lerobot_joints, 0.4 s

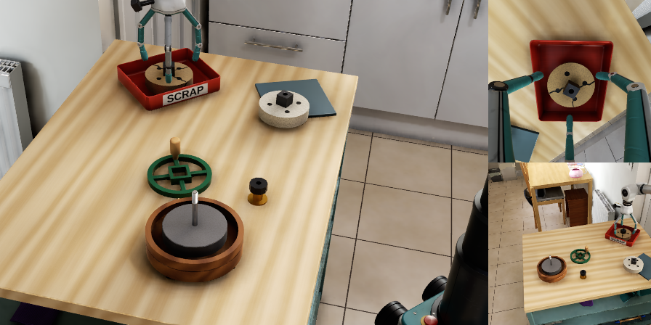R joints 61 81 -78 56 -84 72 -87, 435 -722 61, 1 0 -100, -51 -86 0, 124, tips 0 -68 199, 58 34 200, -61 35 200. Torso joints 431. Base. Camera 1166 629 932, -46 -65 -60, -83 55 4
{"j1.pos": 61.3, "j2.pos": 81.5, "j3.pos": -78.3, "j4.pos": 55.7, "j5.pos": -84.3, "j6.pos": 72.2, "j7.pos": -86.7, "grip.pos": 71, "thumb_x.pos": 0.0, "thumb_y.pos": -67.9, "thumb_z.pos": 199.0, "index_x.pos": 58.1, "index_y.pos": 34.5, "index_z.pos": 199.9, "middle_x.pos": -60.7, "middle_y.pos": 35.1, "middle_z.pos": 199.6, "t1.pos": 431.5, "forward.pos": 0.0, "left.pos": 0.0, "turn_left.pos": 0.0}

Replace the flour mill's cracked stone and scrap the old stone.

{"j1.pos": 64.3, "j2.pos": 95.2, "j3.pos": -75.6, "j4.pos": 83.7, "j5.pos": -87.3, "j6.pos": 77.7, "j7.pos": -71.1, "grip.pos": 70, "thumb_x.pos": 0.0, "thumb_y.pos": -68.3, "thumb_z.pos": 199.9, "index_x.pos": 58.5, "index_y.pos": 33.5, "index_z.pos": 199.9, "middle_x.pos": -58.6, "middle_y.pos": 34.0, "middle_z.pos": 199.6, "t1.pos": 431.5, "forward.pos": 0.0, "left.pos": 0.1, "turn_left.pos": 0.0}
